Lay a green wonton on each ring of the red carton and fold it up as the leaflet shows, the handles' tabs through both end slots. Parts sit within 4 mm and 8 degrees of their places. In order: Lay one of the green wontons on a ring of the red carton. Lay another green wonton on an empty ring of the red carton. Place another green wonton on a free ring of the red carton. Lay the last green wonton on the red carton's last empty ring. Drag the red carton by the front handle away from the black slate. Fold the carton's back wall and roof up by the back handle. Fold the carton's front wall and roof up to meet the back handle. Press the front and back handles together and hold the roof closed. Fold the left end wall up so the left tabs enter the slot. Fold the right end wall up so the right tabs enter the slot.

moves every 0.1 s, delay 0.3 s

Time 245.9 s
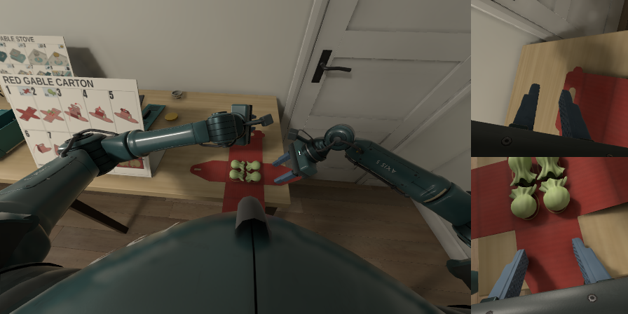C550 R533614326441581503505500600059e615574268 L516588360542552574495583445027e419568309 E505550

L503508505483501500500
L503509504482501500509
L503508504482501500500
L502507504483501501507
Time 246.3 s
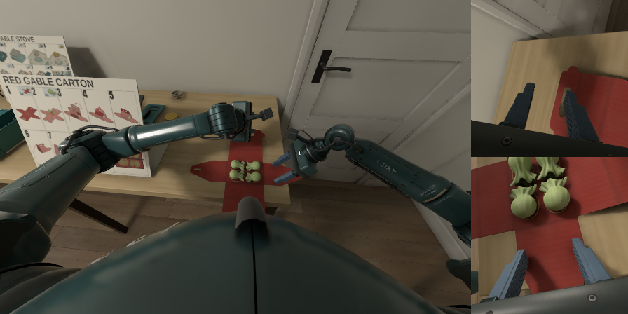C550 R533614326441581503505500600059e615574268 L516591361542564564495573431041e420566310 E505550

L502507504483501501500
L502507504482500500507
L503507503482500500500
L502506503483501500507
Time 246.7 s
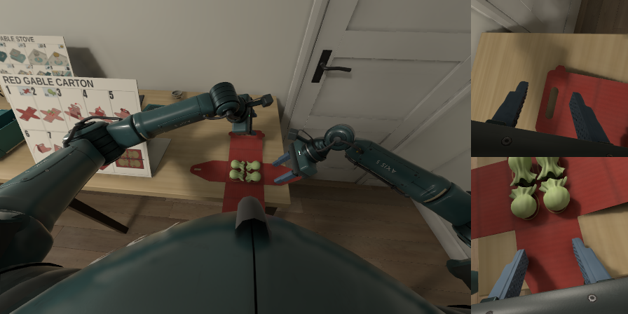C550 R533614326441581503505500600059e615574268 L517594363542579545493552415056e425562313 E505550

L502507503483501500500
L502507503483500500507
L502507503483500501500
L502506503483501501507
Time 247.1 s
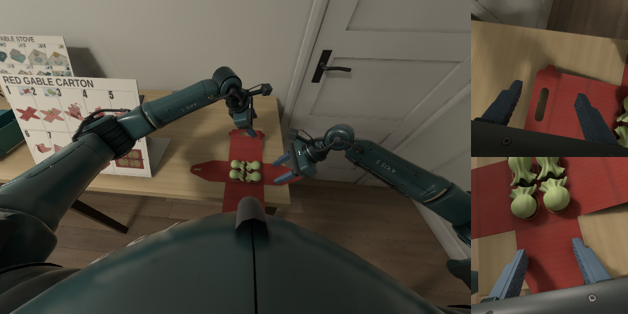C550 R533614326442581503505500600059e615574268 L518597364542588522493527404070e431560315 E505550

L503505503483501500500
L502506503483500500506
L502505504484500500500
L502507503485501500500
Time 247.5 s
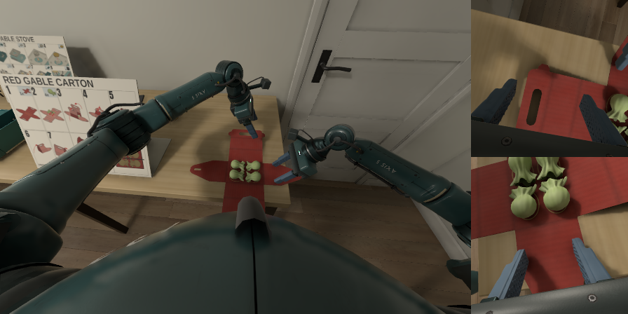C550 R533614326441581503505500600059e615574268 L519599365541591497492501400084e441558317 E505550

L501517500491500501500
L500525499
L498522497
L499513495500500500500
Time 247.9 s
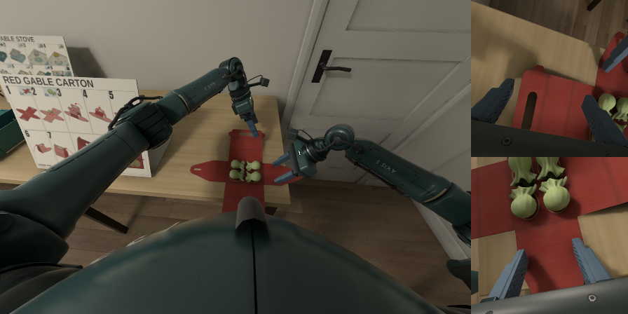C550 R533614326441581503505500600059e615574268 L520603366541589478491480402090e454555317 E505550

L499506495
L499501496
L499497497501500500497
L499492496502500500500
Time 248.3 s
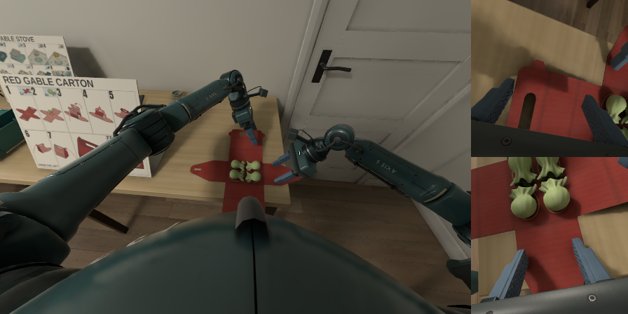C550 R533614326441581503505500600059e615574268 L520609364541589478491480402090e452559316 E505550

L500484494503500500494
L500478492504500500481
L500474487504501500500
L499472484504501500480
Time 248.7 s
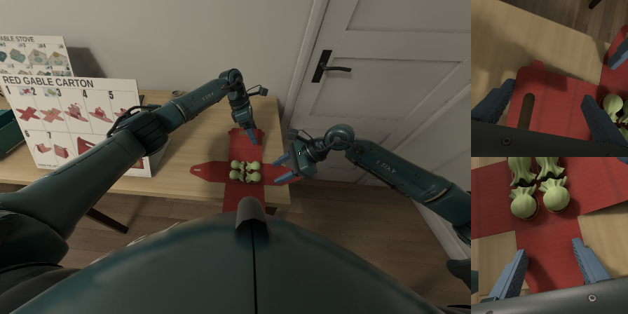C550 R533614326441581503505500600059e615574268 L519605363541590483492485402082e447559316 E505550

L499473482505500499500
L499476481505500499474e482500499
L498482480505500500500e484502498
L498487477505500500474
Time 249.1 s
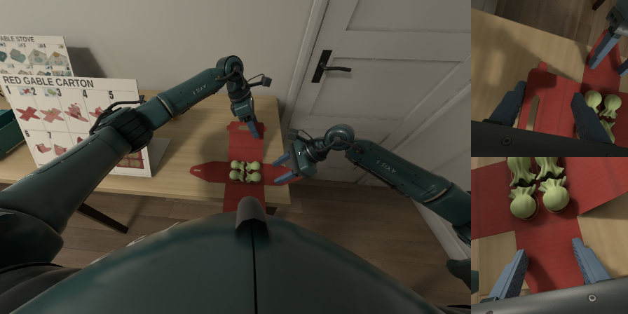C550 R533614326441581503505500600059e615574268 L519593356541590489491492401053e438557317 E505550

L498492474504500500500
L498496474501500500484
L499500479
L499502486
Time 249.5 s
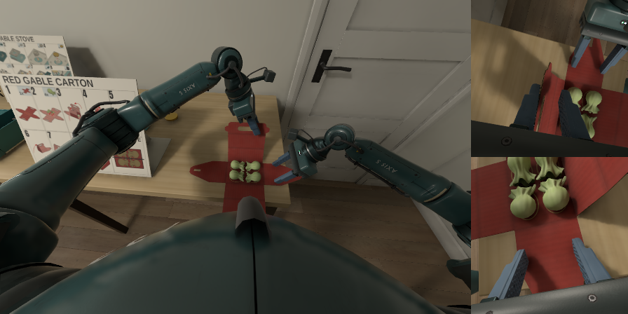C550 R533614326442581503505500600059e615574268 L518586346542591497492500400018e430558316 E505550

L500501493
hold
hold
hold
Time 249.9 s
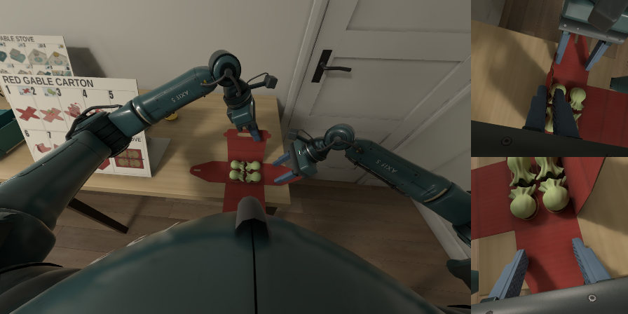C550 R533614326442581503505500600059e615574268 L518586339542591496492500400010e428559315 E505550

hold
L500501501500499500500
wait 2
L500500501500500500497
hold
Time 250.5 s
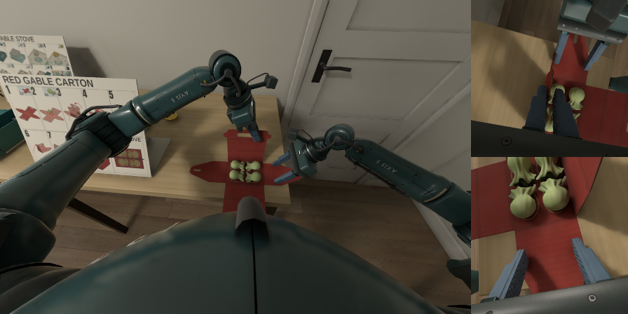C550 R533614326442581503505500600059e615574268 L518586339542591497492500400010e428559315 E505550

hold
L500500500500500500497
L500501500501500500500
L500501498507499499500
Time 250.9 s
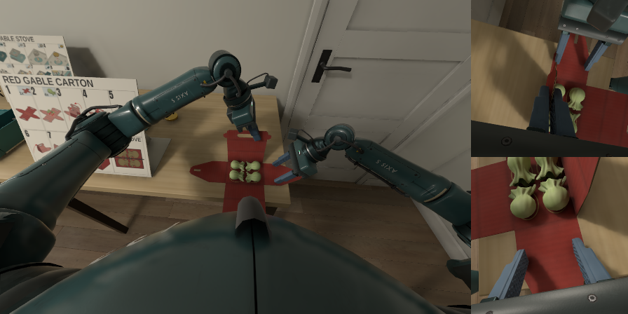C550 R533614326442581503505500600059e615574268 L518586339542591497492500400004e428559315 E505550

L500502494513499499500
L500502493517500499500
L499502493517500499506
L499503492517500499500
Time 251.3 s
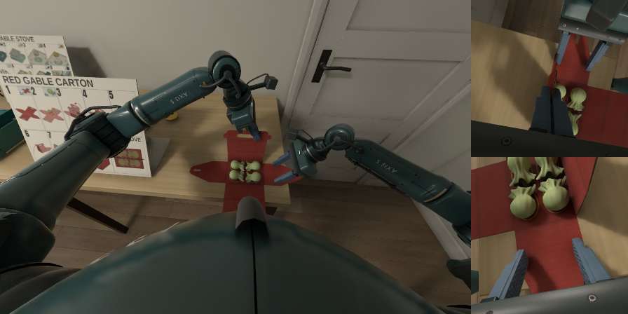C550 R533614326441581503505500600059e615574268 L517586338542590504493508401001e425559314 E505550

L499503491517500499500
L499506488517500499500
L499510485515500499500
L499515483504500500500
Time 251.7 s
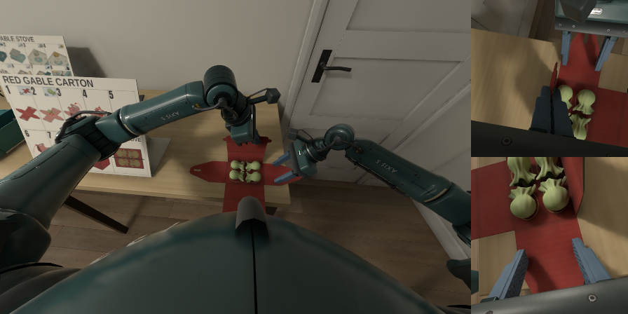C550 R533614326441581503505500600059e615574268 L517587334544585527493534406001e420561312 E505550

L499517484493500501500
L499515490486500501500
L499512496482500501500
L500508500481500501500
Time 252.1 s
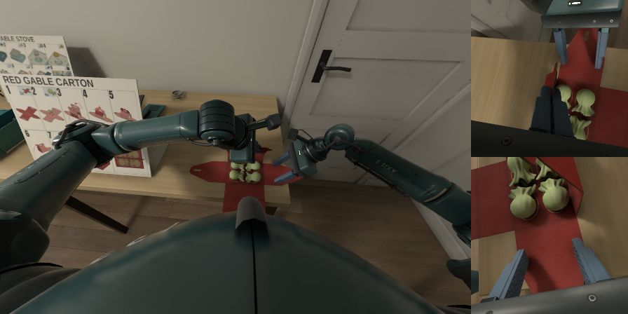C550 R533614326442581503505500600059e615574268 L517590327545580539493547412002e419564311 E505550

L500506500484500501500
L500504500490500501500
L500501501
L500496508495499500500
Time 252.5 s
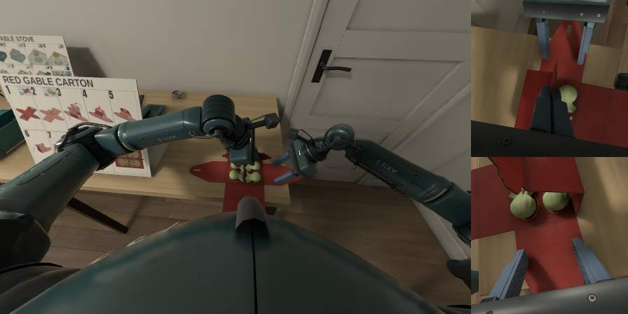C550 R533614326441581503505500600059e615574268 L517594325544588518493524403002e420565311 E505550

L501490514491499501500
L501488517490500501500
L501489515491500500515
L501493509495500500500
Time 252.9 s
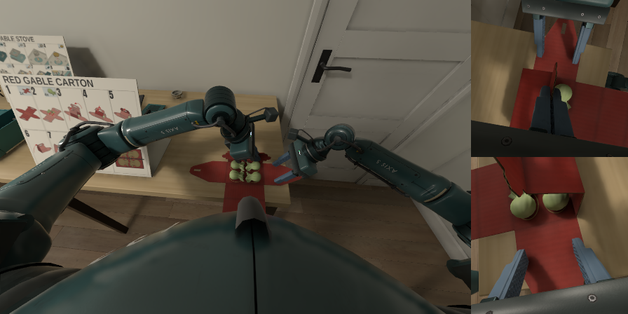C550 R533614326442581503505500600059e615574268 L517593327543590510493514401002e422563312 E505550

hold
hold
L500498500500499500515
L500487500499500500500
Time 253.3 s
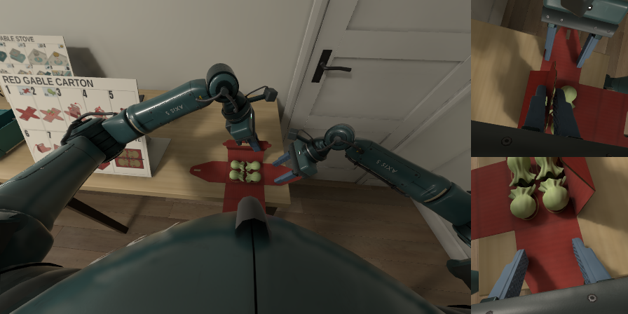C550 R533614326442581503505500600059e615574268 L517589332543590500492503400017e424561313 E505550

L500476499498500500521
L500474495
L499480490499500500515
L498500479502500500500
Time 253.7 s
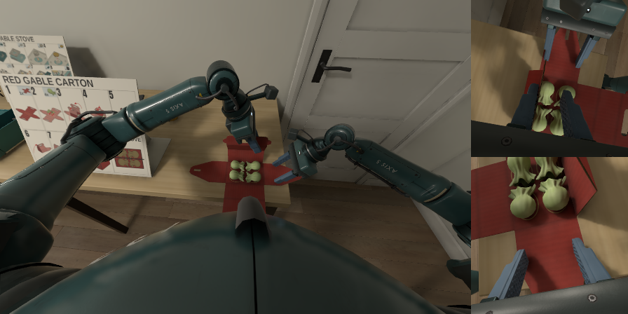C550 R533614326442581503505500600059e615574268 L517585332543590499492503400036e425559314 E505550

L498519468506500500510
L498529461507500500500
L497532459507500500510
L498533458508500500500
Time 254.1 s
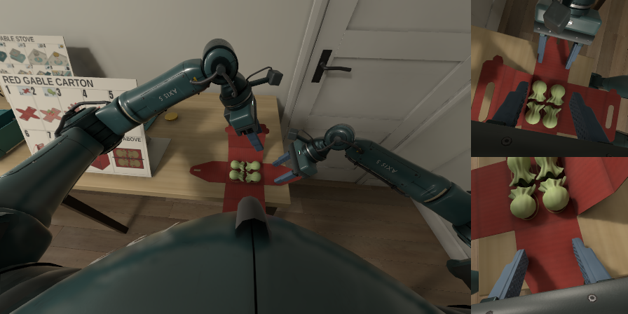C550 R533614326441581503505500600059e615574268 L516581324542591501493505400060e423559314 E505550

L498533458508500500510
L498532458508500500500
L497531459507500500507
L497527463506500499500
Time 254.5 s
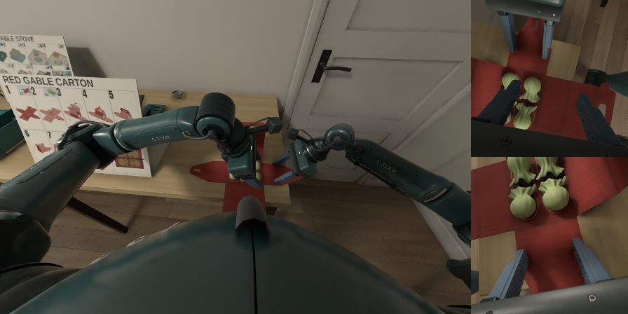C550 R533614326442581503505500600059e615574268 L515595306543589512493517402079e420567310 E505550

L498521471505500499500
L500512484503500500500
hold
L500501501
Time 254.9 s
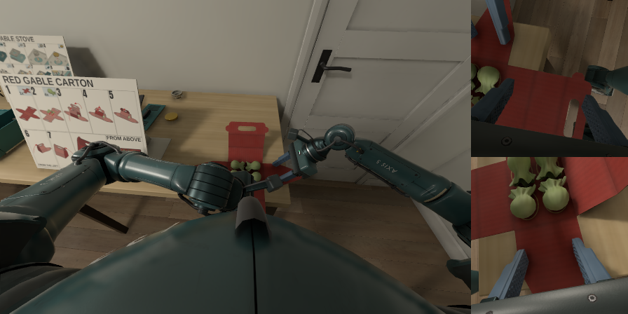C550 R533614326442581503505500600059e615574268 L514607288544587522493527404090e423577305 E505550

hold
L500502501
L501513502
L501524502501501501500
